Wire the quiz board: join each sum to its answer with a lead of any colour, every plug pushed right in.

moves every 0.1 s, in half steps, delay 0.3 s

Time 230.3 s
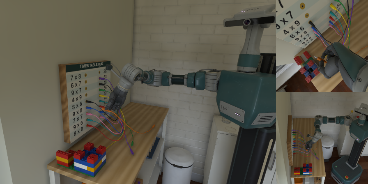C515 R464570428455573449487551585000t518535606i519556608m507545565r490542558l479541552e531541498

R447502543483532499500t500503499
R455516527488524500500t500504498i500496497m500500499r500501499l500501499
R467516515491516501500i501495497m500500498r500501498
R484510505i501496497
Rt500502499i500498498
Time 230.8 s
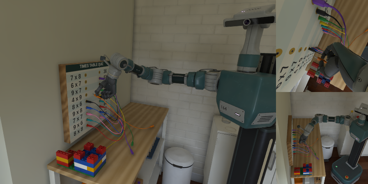C515 R449562448439565454519568571000t518535606i519556608m507545565r490542558l479541552e532539501

Rm500500501r500500501l500499501
Rm500500502
Ri500497499r500499502
hold
hold
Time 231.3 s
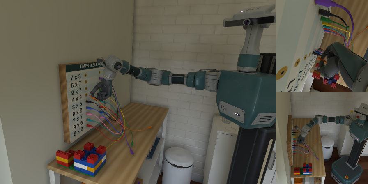C515 R444565450436563456524571567001t518535606i519556607m507545563r490543557l478542551e531540499

hold
R494498501499502498500
R486500504
R486500504
R492498502
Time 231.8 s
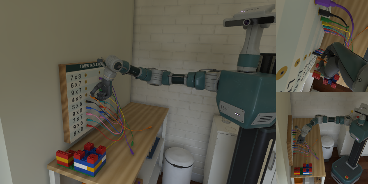C515 R444565450436563456524571567001t518535606i519556608m507545565r490542558l478541552e531540499

R496496500
R496498500
R496500500
R498498501
R501496502501502502500
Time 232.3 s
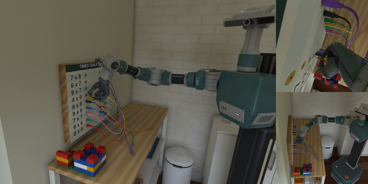C515 R440565451436563457525571566001t518535606i519556608m507545565r490542559l478541552e530540497

R502494503502504503500
R503492505503506505500
R503492505501506506500
R502494503501504506500t502503499i501496498m500499501l501500501
R502494503502502503500
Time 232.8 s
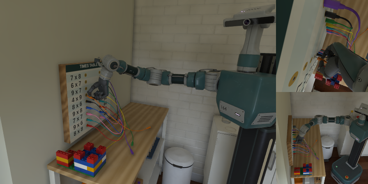C515 R439565452435563458525571566001t518535606i519556608m507545565r490542559l478541552e530539497

R501496502501502502500t501503499
Rt501504499i501495498
R502498499i501495497m500501499r500501499l500500499
Rt501506498i501494497m500501498r500501498l500501498
Rt501507497
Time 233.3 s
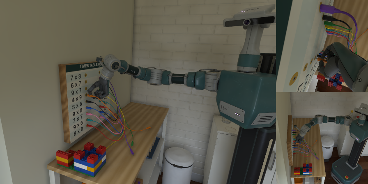C515 R439564453431561461525571566001t518534606i519556608m507544566r490542559l479541553e531539498

Rt501509495i501492495
R500498500t502512494i502489493
R498498501m500500499
R497496502t503515492i503486492r500500499
R492496502t503517490i503484490
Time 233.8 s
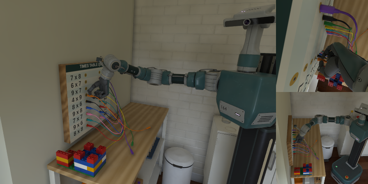C515 R439563453431561461525571566001t518535607i518556608m507545564r490543557l478542551e531539498

R489498502t503519488i504482488
R489498502t504521486i505480486
R489498504501500502500t504523484i505478484
R487498505t505524483i506477483
R489498504
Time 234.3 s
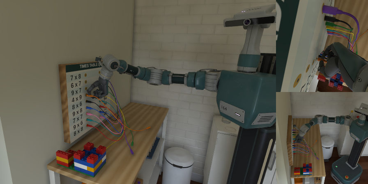C515 R438563454431561461525571566000t517535607i519556608m507545563r490543556l478542551e530539497

R490498503
hold
hold
R498498501
R505498497
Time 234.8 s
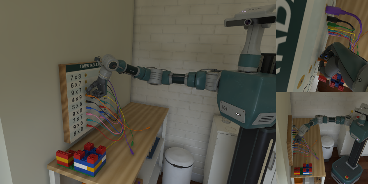C515 R436563454431561461525570566000t516535607i519556608m507545563r490543556l478542551e530539496

R507498496
Rt503519487i504482487
Rt501507496i501493496
Rt500499500i500501500
hold
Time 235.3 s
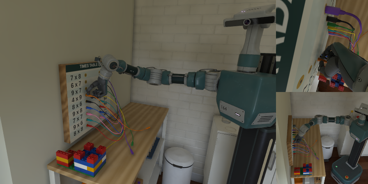C515 R436563454431561461525571566000t517535607i519556608m507545563r490543556l478542551e530539497

Rt500498500i500503500
Rt500497500i500503500
Rt500494500i499507500m500500502r500499501l500499501
Ri499508499m500499506r500499504l500500503
Rt501497499i499505499m500498507l500499503
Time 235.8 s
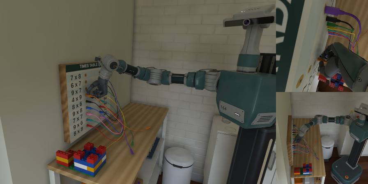C515 R437563454431561461525571566002t517534607i519557608m507545563r490543556l478542551e530539497

Rt501500499m499499507r500499507l501497504
Rm499500505l501498504
Rr500499505l501499504
hold
Rm500500501l500500502
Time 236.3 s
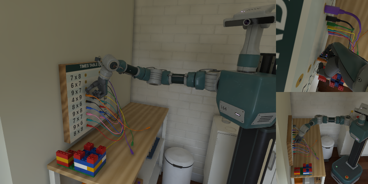C515 R437563454431561461525571566011t517528606i518565607m507543570r490541561l478540555e530539497

hold
R504496500
R513488506
R526478512499504498500
R552474506498518492500
R575478497497534483500
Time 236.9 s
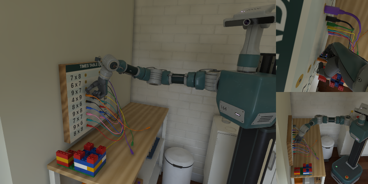C515 R437563454431561461525571566010t518529606i517565607m506543573r490540566l479539559e530539497

R590498498496544477500
R592518506495548475500e510494517
R593536515495550473500e516482528
R591542520495550473500e520474534
R592544522494550474500
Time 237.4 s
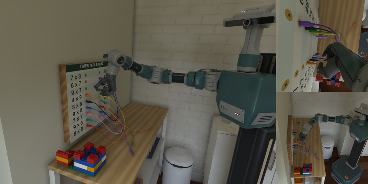C515 R452559456430567475545568557010t518529606i517565607m506543574r490540566l479539559e532538501

R592546522494550474500
R589550524495550473500
R585552526495550473500
R580556529493550472500
R577560531493552472500e537474543
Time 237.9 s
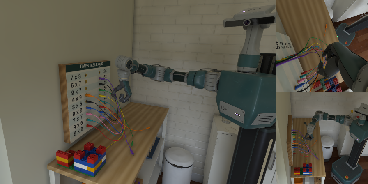C515 R476571463442582501579556525010t518529606i517565607m506543574r490540566l479539559e538536509

R572564534494552474500e539464542
R566564537495552475500
R561572540494550474500
R558574542494550474500
R556574543494550474500
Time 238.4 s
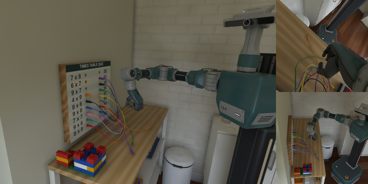C515 R498587472468593518592535481010t518529606i517565607m506543574r490540566l479539559e547535519

R553574543495548475500
R542574536496546477500
R529572525495542480500
R514560512495534484500
R505544504497522488500
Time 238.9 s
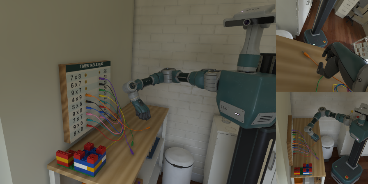C515 R514607483501598521579512439010t518529606i517565607m506543574r490540566l479539559e558540528

R501522497499512494500
hold
R502498499
hold
hold
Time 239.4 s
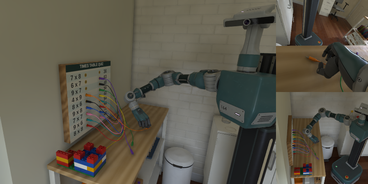C515 R519621487520597515560500420010t518529606i517565607m506543574r490540566l479539559e559545528

hold
R523508515
R538518529
R533520524
R517518509
R506520499
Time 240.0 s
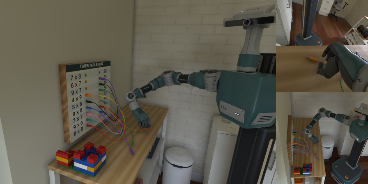C515 R520622488519597515560500420010t518529606i517565607m506543574r490540566l479539559e560544529

R502518499
R502510499
hold
Rt500502500i500498500
Rt500505500i501495500
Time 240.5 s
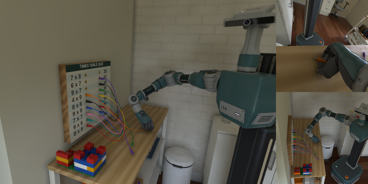C515 R524627491520597515560500420010t518529606i517565607m506543574r490540566l479539559e563545530

hold
Ri501495500
Ri500495500
hold
Rt500502500
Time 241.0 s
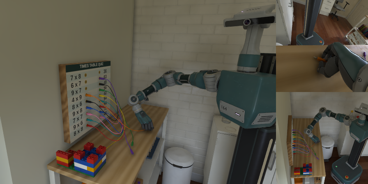C515 R524628491519597515560500420004t518533606i518561608m506543574r490540566l479539559e562545530

Rt501506497i502493496m500501499r500500499l500500499
Rt502515491i503485490m500500497r500500497l500500498
Rt502516490i503484489l501500497
Ri502484491m500500497r500500497
Rt501515492i502485492m500500497r500500497l501501497
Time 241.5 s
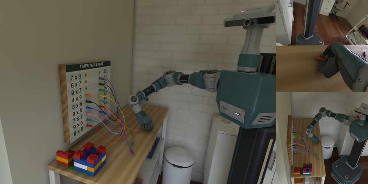C515 R524628491519597515560500420000t518535605i519557607m506543573r490540566l479539559e562545530

Rt501513493i502487493m500500497
Rt501515491i502485491m500500497r500500497l500500498
Rt502518489i504483489m500500497r500500497l500500498
R502498499501498502500i504482488m500500497l500500498
R502484499500492504500t502516491i503484490m500500497r500501497l500501498
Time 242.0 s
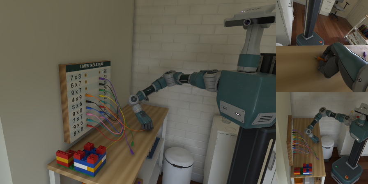C515 R524627491520597515560500420000t518536605i519556607m506543568r490540561l479540555e562545530

R502466499501484509500t501512493i502487492
R500442496501474513500t501508496i502491495m500501498r499501498l500501498
R493422492503466517500t500503498i500496497m500501498r499501498
R475412489503458521500t500502499i498497498l500501499
R457410486504454523500m500501499r500502499
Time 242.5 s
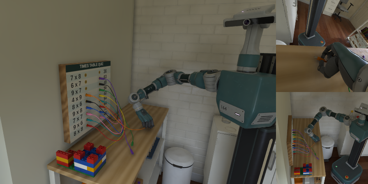C515 R524623491514598516567503426000t518536606i521556608m506543564r491541557l479540552e564544531

R446408483504450523500t500504498i500496498l500501500
R440406482504450523500m500501500
R439406483504450526500t500505497i501495497
R440408485504448526500
R440408485505448525500t500506497i501494497m500500501
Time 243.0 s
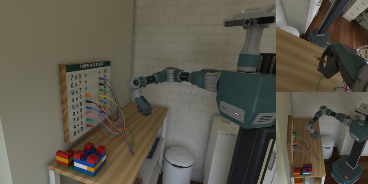C515 R513599488486597519589521459001t518535606i519556607m506545562r490543555l478542550e562539531

R439406483504450526500
R439406483504450526500t500507498i501493497
R440408485504450526500
R438408486504450526500e483452482
R436408487505450527500e486450485
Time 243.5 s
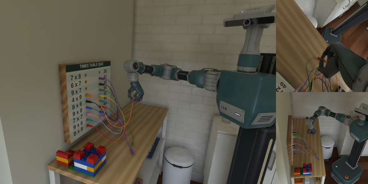C515 R494574484457590507590543503000t518535605i519556608m506545563r490543555l478542550e554534525

R437406488505450527500e485464483
R438410486504448526500e485474483
R436412487504448526500e488474484
R437422491504452526500
R437456500503456524500
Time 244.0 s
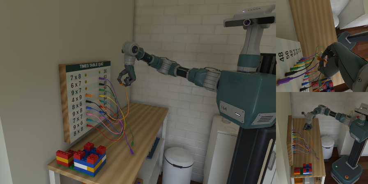C515 R476549480439577484566561543000t518536606i518556608m506545563r490543555l478542550e549525520

R439488511503462521500
R451510515502472515500
R466518513502482511500
R484512505501492506500
R498504501t501505497
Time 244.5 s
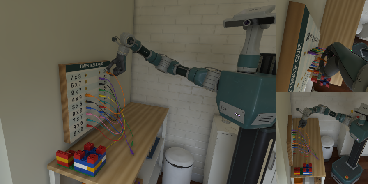C515 R458536479436565460530570565000t518536606i518556608m506545563r490543555l478542550e546520517

Rt500502498i501495497
Rt500502499i501496498m500499501r500500501l501499501
Rm500499502r500499502l501499502
Rr500499502
Rm500500502r500499502
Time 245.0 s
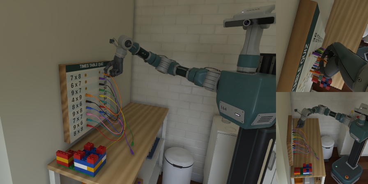C515 R455538480436563457524570567001t518535606i519556608m506545563r490543555l478542550e546522518

hold
hold
hold
hold
hold
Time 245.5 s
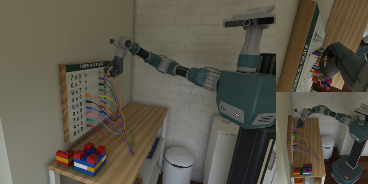C515 R455538480436563457524570567000t518535606i519556608m506544565r490542558l479541552e546522518

R494496501499502498500
R488496503498504497500
R488496503498504497500
R492498502
R495498503
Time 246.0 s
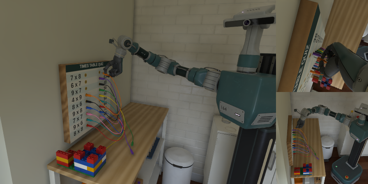C515 R454538481436564457526571566000t518535606i519556608m506544565r490542558l479541552e546522517

R496498500
R497498499
R499498498
R501496502502502503500
R502494503503504505500
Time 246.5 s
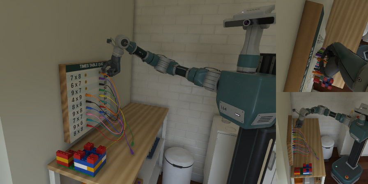C515 R451538482436564457527571565000t518535606i519556608m506544565r490542558l479541552e544521515

R502494503501504506500
R502494503501502506500
R502494503503502505500
R502492503502504503500
hold
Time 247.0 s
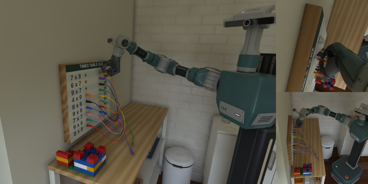C515 R450537483433562460526571566001t517535607i519556608m506544565r490542558l479541552e544521516

Rt502504498l500500501
R502498499501500502500
Ri501496497
Rt501506497i501495497m500500499r500501499l500500499
Ri501494497m500500498r500501498l500501498
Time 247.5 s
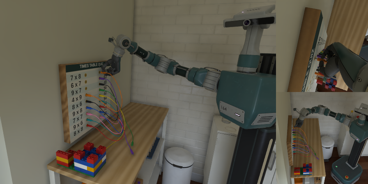C515 R450536484431561462526571566001t518535607i519556608m506544565r490542558l478541553e545521516

Ri501495497
Rt501510495i501491495l501500500
R502498499t503517490i503485490m500500501r500500501
R500498500t503520488i504483488r499500500
R496498500m500501500l500500499
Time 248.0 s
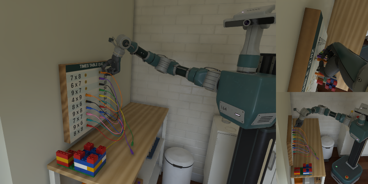C515 R450536484431561462526570566001t518535607i519556608m506544564r490543557l478542551e545521516

R494498501t504522486i505481486m500501499r500501499
R492498502t505523483i505479484
R489498502t505525482i505478483m500500499
R488498503r500500499
R488498503
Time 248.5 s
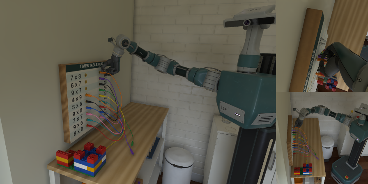C515 R449536484431561462526570566001t517535607i519556608m506545564r490543557l478541551e544521516

R488498503
R492498502
R492498502
hold
hold
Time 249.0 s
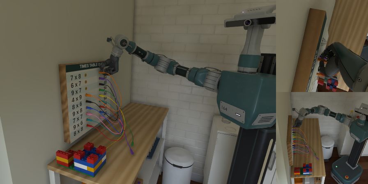C515 R448536485431562462526570566000t517535607i519557608m506545563r490543556l478541551e543521514

R500498500
R505498497
R507498496
Rt504520487i503483489
Rt501507496i501494497
Rt500499500i500501500
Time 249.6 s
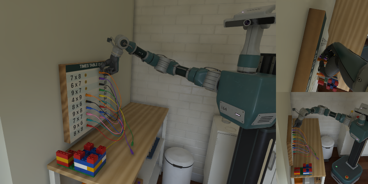C515 R448536485431561462526571566000t517535607i519556608m506545563r490543556l478541551e544521515

Rt500498500
Rt500498500i500502500
Rt500497500i500503500
Rt500495500i499507500m500499502r500499501l500499501
Rt500495500i498507500m500499505r500499502l501498503
Rt501497499i499505500m500498507r500498506l500499505
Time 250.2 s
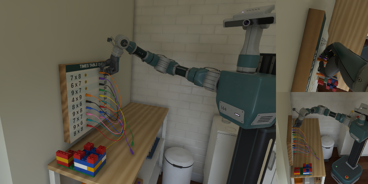C515 R448536484431561462526570566003t517534607i519557608m506545563r490543556l478541551e544521515

Rm500499507r500499504l500499504
Rm500500506
Rr500498503l500500502
Rr500498503l501500502
Rm500500501r500499503
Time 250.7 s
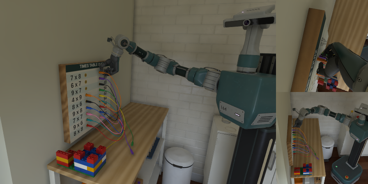C515 R448536484431561462526570566010t517529606i518565608m506543570r490541561l478540555e544521515

Rl501500502
R504496500r500501501l500500502
R513488506r500501501
R525478511503496501500r500501501
R545474508513484499500
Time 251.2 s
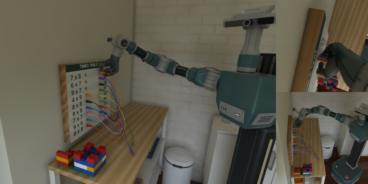C515 R448536484431561462526570566011t518529606i518565608m506543574r490540565l479539558e544521515

R562478498524470497500
R573494478530460496500
R577512461533456497500
R579530446535456496500
R583542437536456495500
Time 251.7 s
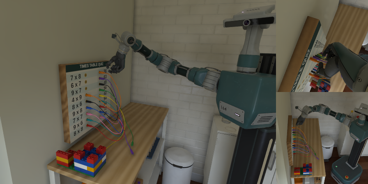C515 R459532485438567459515562577011t518529606i518565608m506543574r490540566l479539559e548521519

R585548431535454496500e518506515
R584550429535454496500
R582550430535456496500
R578552432532454495500
R569556436528454497500
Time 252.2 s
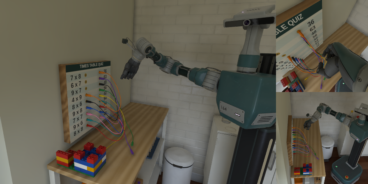C515 R481542470457582462480533592011t518529606i518565608m506543574r490540566l479539559e554523525

R559562439527452498500
R546568445524450497500
R537572448521450499500
R525576452516450500500
R514582457513448499500e504520507
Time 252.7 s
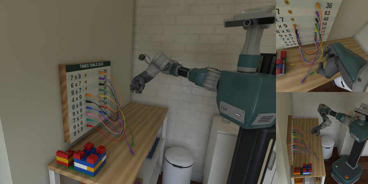C515 R500558453473592472442508581011t518529606i518565608m506543574r490540566l479539559e553525524

R501588462510446501500
R491592466507446500500
R483596468504444500500
R475598470502444499500
R474600471502444499500
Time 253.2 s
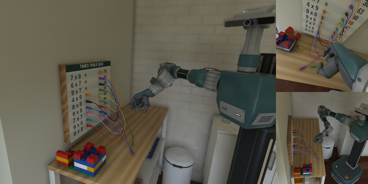C515 R504581442486596475411499545011t518529606i518565608m506543574r490540566l479539559e551530523

R474598471501444502500
R478594478501444502500e492520491
R483588487503448501500e489514490
R489568493501460502500e490510492
R495544496500472500500e490504492
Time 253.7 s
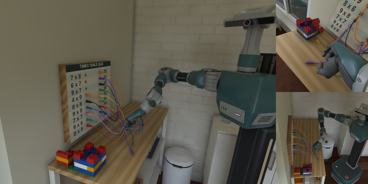C515 R498608434501597475400500493011t518529606i518565608m506543574r490540566l479539559e551539523

R498520501500486500500
hold
hold
hold
hold
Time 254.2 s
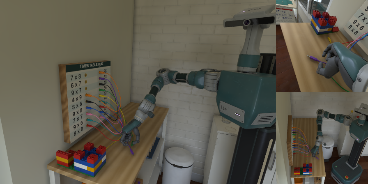C515 R496621433508597478406500466011t518529606i518565608m506543574r490540566l479539559e549541521

hold
R509510476
R516520456
R514522464
R507520484
R504518495
R503516498
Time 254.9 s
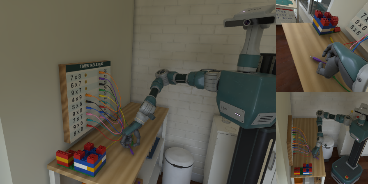C515 R498623428508597478406500466011t518529606i518565608m506543574r490540566l479539559e546543518

R502510499
hold
hold
Rt500503500i500497500
Rt500505500i500495500
